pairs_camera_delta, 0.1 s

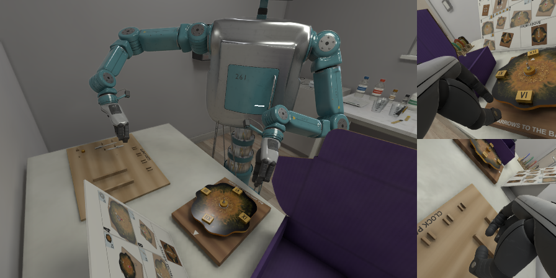R -324 7 734, -11 89 44, 64 41 -65, 11, tips 18 28 106, 18 64 108, 7 44 74. L 146 129 603, -32 91 26, 0 -27 96, 5, tips 15 -32 125, 15 -61 125, 6 -43 74. Base. Camera 1288, 5 -86 -50

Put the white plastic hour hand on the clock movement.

R: position x=-45 y=-13 z=+38 rotation rx=+1.6 ry=+4.0 rz=+0.2 grip=-3 thumb thumb_x=+0 thumb_y=+2 thumb_z=+0 index index_x=+1 index_y=-2 index_z=-1 middle middle_x=+0 middle_y=+0 middle_z=+0 | L: position x=+0 y=+0 z=+0 grip=+1 thumb thumb_x=+0 thumb_y=-1 thumb_z=+0 index index_x=+0 index_y=+0 index_z=+0 middle middle_x=+0 middle_y=+0 middle_z=+0 | base forward=+0 left=+0 turn_left=+0.0
